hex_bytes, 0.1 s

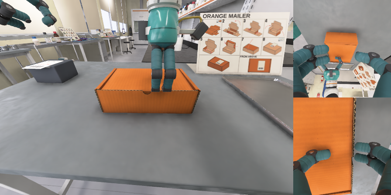R 30 117 221, 0 100 -9, -1 -9 -100, 42, tips 0 -29 129, 12 30 131, -12 30 131. L -251 -10 284, 50 87 0, 2 -1 100, 45, tips 0 32 129, 12 -31 130, -12 -31 131. Base. Head 0 34. Camera 191, 0 57 83, 100 0 0

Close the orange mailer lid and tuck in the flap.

80A80575A8108077E2A628007E9809800800800800800800800800800800800800A3C800800800800800800800800800800800800800800
